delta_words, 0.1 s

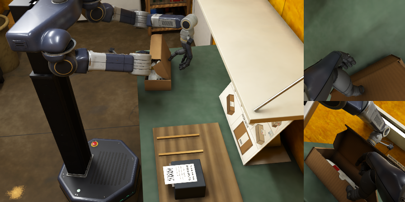R -65 945 1339, 53 82 21, 76 -57 30, 41, tips 15 8 117, 15 85 118, 6 43 74, -10 41 66, -21 39 60. L 80 950 1351, -70 71 -2, -71 -70 -2, 66, tips 15 -6 124, 21 -87 126, 4 -87 126, -13 -87 121, -28 -90 109. Base. Camera 1870, -3 67 74, 100 5 0

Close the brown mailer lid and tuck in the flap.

R left 36 up 16 near 1 tipnear 2 cw 1 tipleft 5 open 1t500500499i500500500m500500500r500500499l500500500 L up 4 near 2 cw 2t500500500i500500500m500500500r500500500l500500500 B500500500
